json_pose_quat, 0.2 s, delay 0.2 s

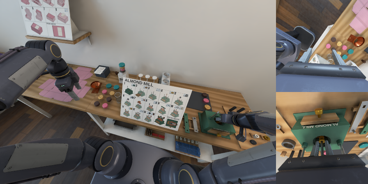R 418 -439 84, 43 0 -90, 1 100 0, 19. L 272 408 281, 0 -1 -100, 87 50 -1, 70. Base. Camera 46 19 657, 63 16 -76, 24 -97 0
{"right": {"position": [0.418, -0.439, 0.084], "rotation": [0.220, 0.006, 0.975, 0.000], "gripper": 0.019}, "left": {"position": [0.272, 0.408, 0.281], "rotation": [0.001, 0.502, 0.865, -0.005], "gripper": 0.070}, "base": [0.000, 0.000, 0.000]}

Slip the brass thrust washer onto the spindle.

{"right": {"gripper": 0.034}, "left": {"rotation": [0.002, 0.502, 0.865, -0.006]}}
